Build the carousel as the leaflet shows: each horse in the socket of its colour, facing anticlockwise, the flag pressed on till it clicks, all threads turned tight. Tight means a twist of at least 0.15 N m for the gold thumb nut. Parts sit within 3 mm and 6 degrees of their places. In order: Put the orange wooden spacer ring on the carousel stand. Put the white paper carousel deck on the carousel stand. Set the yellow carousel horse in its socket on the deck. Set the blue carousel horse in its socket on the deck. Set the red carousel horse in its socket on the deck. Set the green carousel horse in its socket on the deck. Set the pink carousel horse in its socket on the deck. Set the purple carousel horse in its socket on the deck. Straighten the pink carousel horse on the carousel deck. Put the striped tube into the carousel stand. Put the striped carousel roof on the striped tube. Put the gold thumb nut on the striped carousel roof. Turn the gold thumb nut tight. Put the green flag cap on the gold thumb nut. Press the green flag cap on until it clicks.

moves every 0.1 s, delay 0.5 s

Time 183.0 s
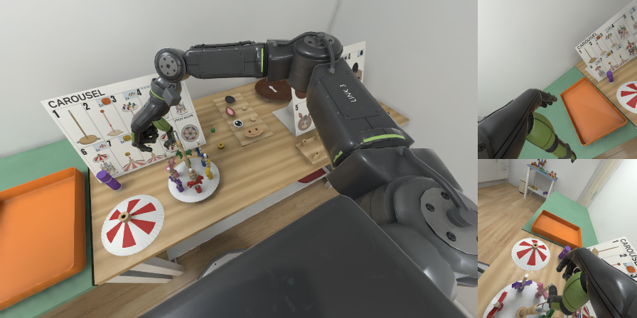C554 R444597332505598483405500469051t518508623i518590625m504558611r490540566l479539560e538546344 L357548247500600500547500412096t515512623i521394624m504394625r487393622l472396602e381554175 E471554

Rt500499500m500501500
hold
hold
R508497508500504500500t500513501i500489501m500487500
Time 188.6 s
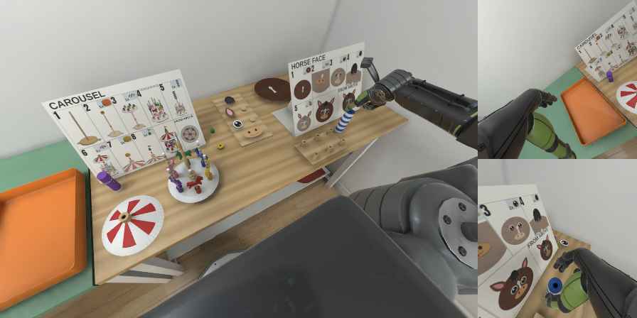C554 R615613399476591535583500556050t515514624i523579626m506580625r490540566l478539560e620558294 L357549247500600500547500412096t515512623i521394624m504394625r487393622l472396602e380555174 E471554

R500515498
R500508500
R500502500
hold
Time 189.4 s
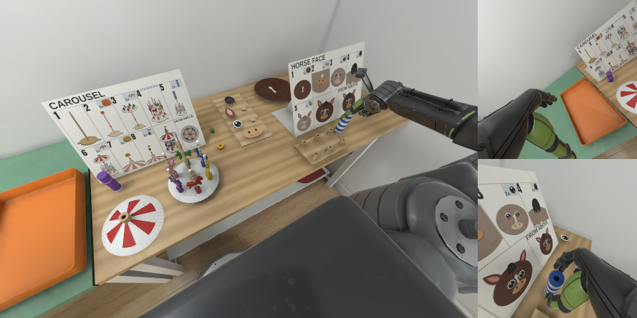C554 R615621398476591534583501555050t515514624i523579626m506580625r490540566l478539560e619558295 L357549247500600500547500412096t515512623i521394624m504394625r487393622l472396602e380555174 E471554

Rt500511500i500487500m500488500
Rt500503500i500494500m500495500
Rt500502499i500498499m500499499
Rt501511497i499497498m500496498r500500498l501500498
Rt501514496i499495498m500495497r500500497
Rm500494498r500500497l501500497
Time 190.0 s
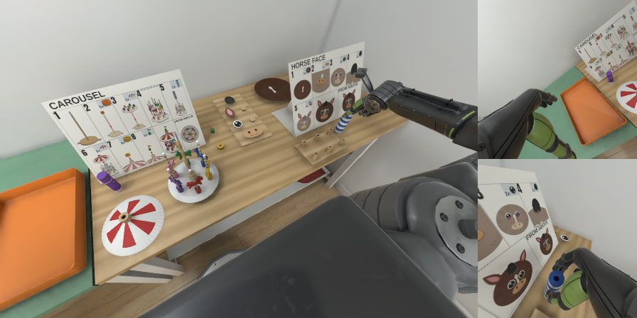C554 R615621398476591534583501555030t515524624i523568626m506569625r490540566l478539560e619558295 L357549247500600500547500412096t515512623i521394624m504394625r487393622l472396602e380555174 E471554

Ri500493499m500493498r500500497
Rr500500497l501500498
Rr500500497l500500498
Rr500500497l500500498
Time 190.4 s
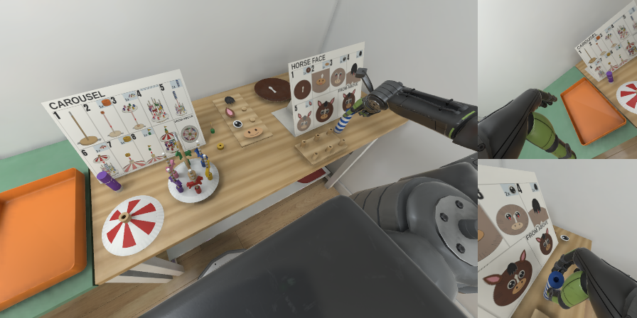C554 R615621398476591534583501555026t515526624i523566625m506568625r490540564l479539558e619558295 L357549247500600500547500412096t515512623i521394624m504394625r487393622l472396602e380555174 E471554

hold
R499494500t502512497r500501497l500501498
R499485500
R491476499500497501500
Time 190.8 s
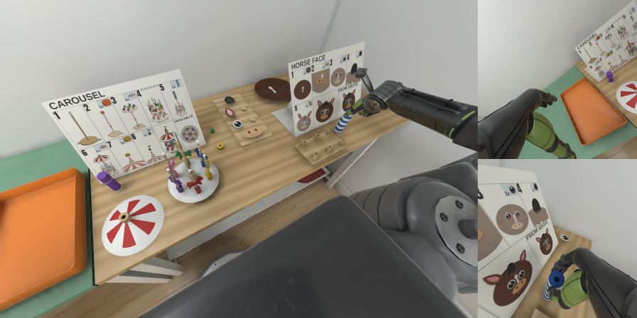C554 R615621398476591534583501555026t515526624i524565625m507568625r490540561l479540555e619558295 L357549247500600500547500412096t515512623i521394624m504394625r487393622l472396602e380555174 E471554

R477471497500491500500r500501499l500501498
R464469495500486500500e502506493
R458469495500483500500
R456470495500482500500t501514497i498493498m499492498r499501499
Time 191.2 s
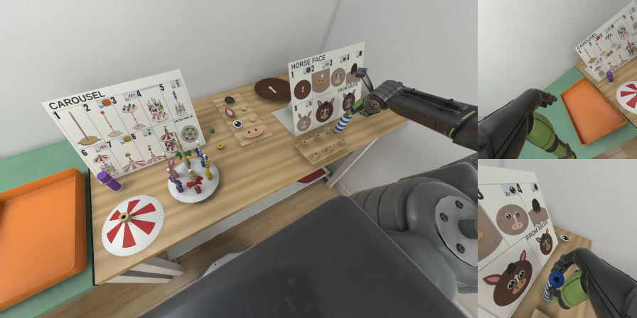C554 R615619398476591534583501555026t515526624i524565625m507568625r490541558l479540553e619558294 L357549247500600500547500412096t515512623i521394624m504394625r487393622l472396602e380555174 E471554

R455471495499483500500t502516496i498492497m499491497
R454472493499484500500t502518495i498491497r499501499
R454473490500485500500t502516496i499492498
R454475486500484500500t502518495i499492498r500501500
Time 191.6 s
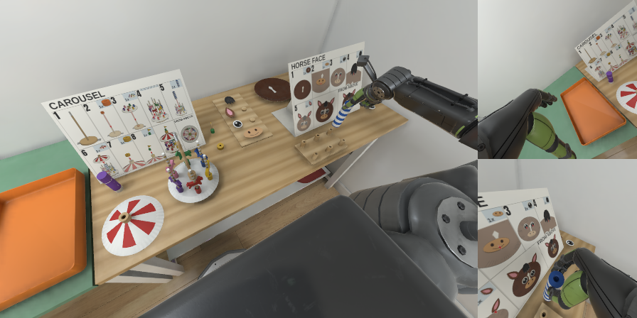C554 R601605396470591530572501570026t516526624i524565626m507567625r490542556l478541551e620559292 L357549247500600500547500412096t515512623i521394624m504394625r487393622l472396602e380555174 E471554

R455478484500480500500t501516496m500492497
R455480481500479500500t501518495m500491496e498502504
R455482479500480500500
R454482478500481500500t501512497i499494498m500494497
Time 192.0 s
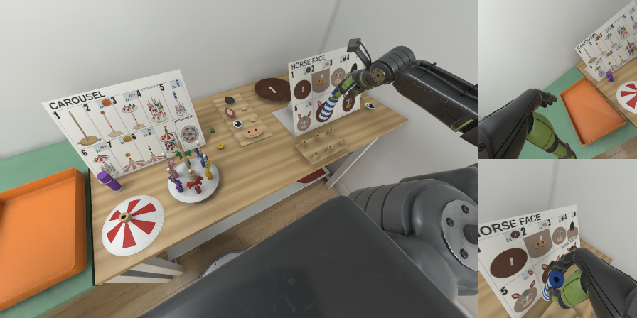C554 R584595393466591522555501583025t515526624i523565625m506567625r490542556l478541551e620558293 L357549247500600500547500412096t515512623i521394624m504394625r487393622l472396602e380555174 E471554

R455484477499482500500t501514497m500493498
R454483477499482500500t502516496i499492498m500492497
R454483477500482501500t502518495m500491497
R454483477500482501500
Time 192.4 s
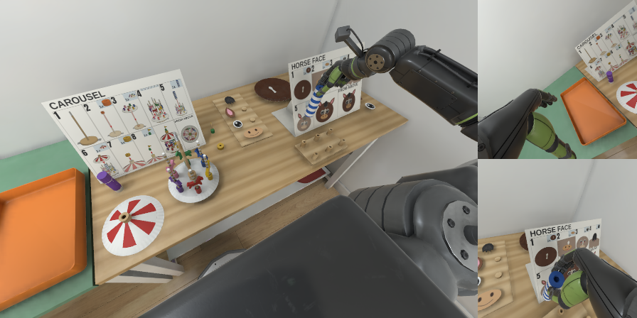C554 R562585384461591511526499597025t515526624i523565625m506567625r490543556l478541551e619558295 L357549247500600500547500412096t515512623i521394624m504394625r487393622l472396602e380555174 E471554

R455483478500483500500i499491497
R455483478500483500500
R454483477500482500500
R453483477500482500500t501515496i499493498m500492497
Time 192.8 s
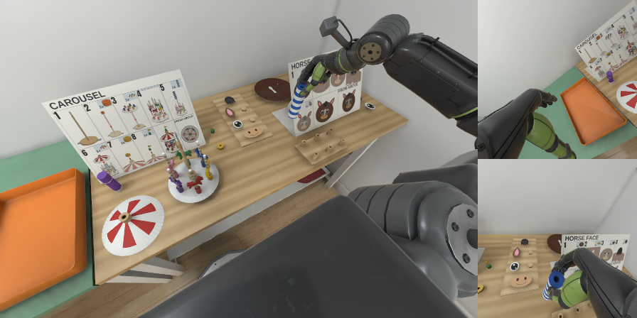C554 R544578375460592501502500600025t515526624i523565625m506567625r490543556l478541551e617555301 L357549247500600500547500412096t515512623i521394624m504394625r487393622l472396602e380555174 E471554

R454483477500482500500t501513497i499494499m500493498
R454483477500482500500t501515496i499493498m500492497e478479524
R454482477500482500500t502517496i499492498m499491497e476476523
R454482477500483501500t501512497i499494498m499493497
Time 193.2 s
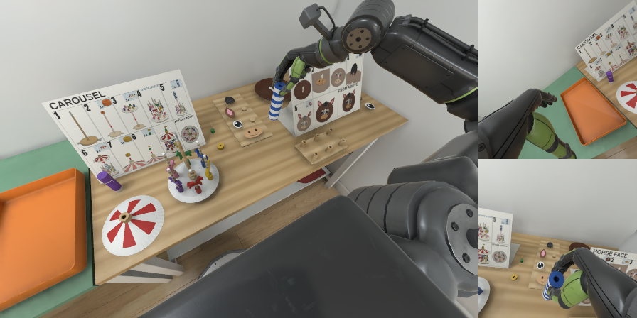C554 R525571365461592491477499597025t515526624i524565625m506567625r490543556l478541551e612549310 L357549247500600500547500412096t515512623i521394624m504394625r487393622l472396602e380555174 E471554

R454483476500483500500
R455483476500482500500
R454483477500482500500m500494498
R455483477500483501500t501513497m500493498e460481518
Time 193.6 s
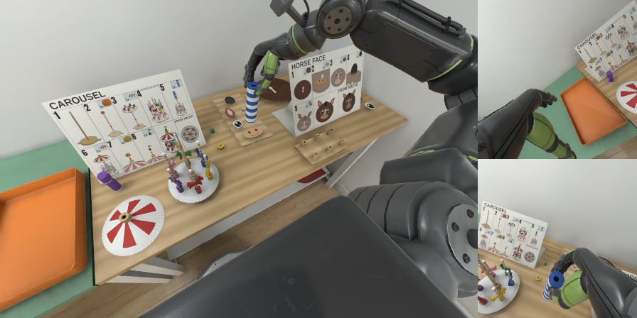C554 R505564354466592481451499587025t515526624i524565625m507567625r490543556l478541551e602540321 L357549247500600500547500412096t515512623i521394624m504394625r487393622l472396602e380555174 E471554

R455483476500483501500m500494498e458482516
R458484477500483501500m500493498e458484513
R464486480500485500500t501512497
R474493486500489500500t501514496i499493498
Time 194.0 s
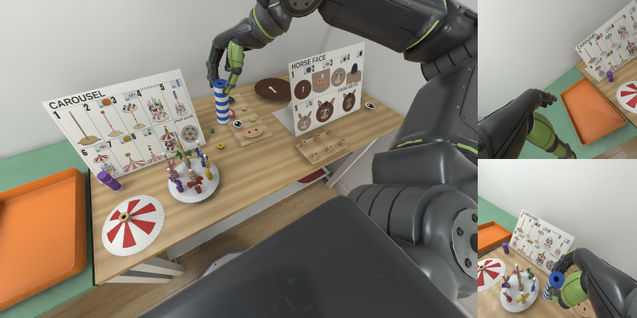C554 R485557344472592473430500571025t515526624i524565625m506567625r490543556l478541551e586531331 L357549247500600500547500412096t515512623i521394624m504394625r487393622l472396602e381554174 E471554

R486503492t501512497i499494499
R496508496500499501500
hold
hold
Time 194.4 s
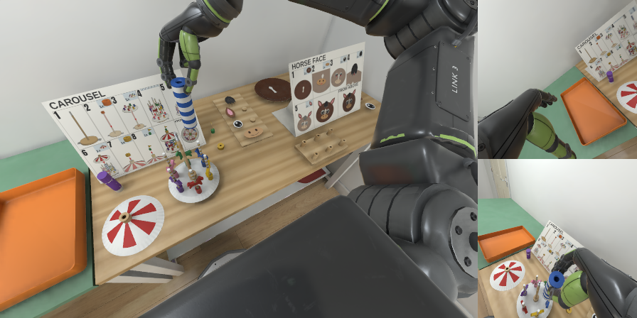C554 R466550334480592467414500551025t515526624i524565625m506567625r490543556l478541551e569524337 L357549247500600500547500412096t515512623i521394624m504394625r487393622l472396602e381555174 E471554

hold
hold
hold
hold
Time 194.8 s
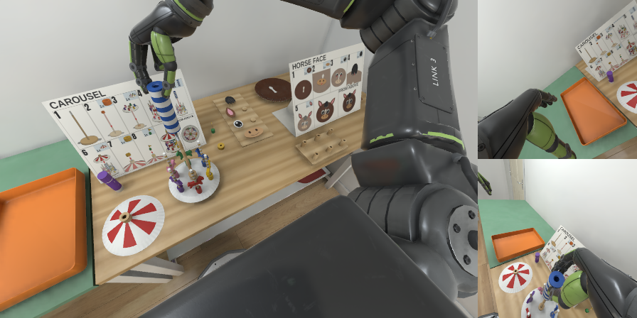C554 R460552331483592466410500545025t515526624i524565625m506567625r490543556l478541551e565525338 L357549247500600500547500412096t515512623i521394624m504394625r487393622l472396602e381555174 E471554

hold
hold
hold
R503499499
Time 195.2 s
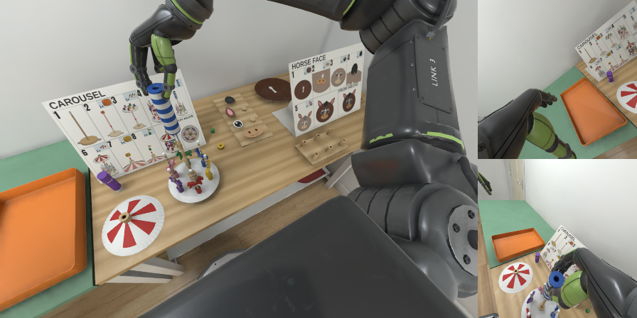C554 R460551331483592466411500545025t515526624i524565625m506567625r490543556l478541551e565525338 L357549247500600500547500412096t515512623i521394624m504394625r487393622l472396602e381555174 E471554

R504499499
hold
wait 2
R500504500
R499509500501499500500
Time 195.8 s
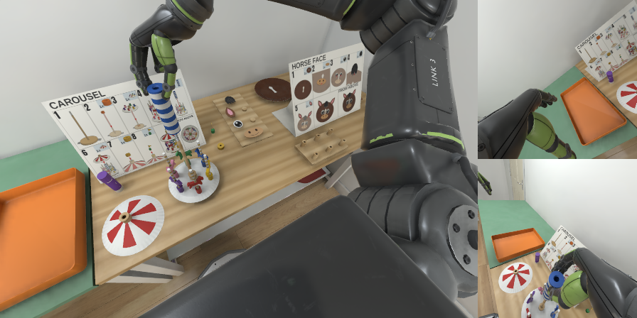C554 R461552331483592466411500545025t515526624i524565625m506567625r490543556l478541551e565525338 L357549247500600500547500412096t515512623i521394624m504394625r487393622l472396602e381555174 E471554

R500512499
R501514499
R502518499
R502521500
R501525500
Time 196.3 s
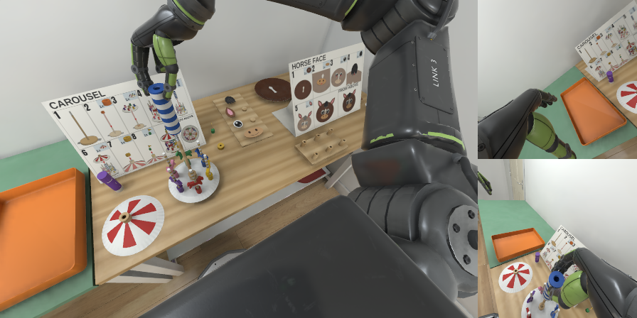C554 R460553331483593466410499544025t515526624i524565625m506567625r490543556l478541551e565526338 L357549247500600500547500412096t515512623i521394624m504394625r487393622l472396602e381555174 E471554

R501528500e502508502
R502534499
R502538499
R502542499
